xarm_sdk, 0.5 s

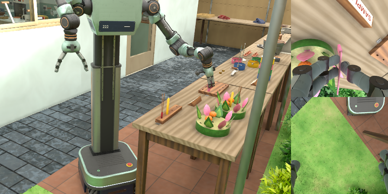R 401 -325 323, 0 0 -100, 0 100 0, 126, tips 0 -75 146, 12 74 147, -12 74 147. L 411 544 173, -15 41 -90, -92 28 28, 0, tips 0 9 145, 12 -7 147, -12 -7 147. Base. Camera 1862 -558 763, -85 38 -37, 39 92 6
right.set_servo_cartesian([401.3, -325.4, 322.9, 179.9, -0.1, -180.0])
right.set_gripper_position(850)
right.move_thumb(0.0, -74.9, 145.6)
right.move_index(11.5, 73.7, 146.7)
right.move_middle(-11.5, 73.7, 146.7)
left.set_servo_cartesian([411.1, 543.8, 172.8, 162.8, 19.8, -112.7])
left.set_gripper_position(0)
left.move_thumb(0.0, 9.1, 145.4)
left.move_index(11.5, -6.8, 146.9)
left.move_middle(-11.5, -6.9, 146.9)
base.move(0.0, 0.0, 0.0)

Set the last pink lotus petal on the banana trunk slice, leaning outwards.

right.set_servo_cartesian([401.3, -325.9, 322.8, 179.9, 0.0, -180.0])
right.move_middle(-11.5, 73.6, 146.8)
left.set_servo_cartesian([432.5, 519.9, 196.1, 168.5, 21.7, -120.2])
left.set_gripper_position(1)
left.move_thumb(0.0, 2.7, 142.8)
left.move_index(11.5, -1.6, 145.0)
left.move_middle(-11.5, -2.1, 145.1)
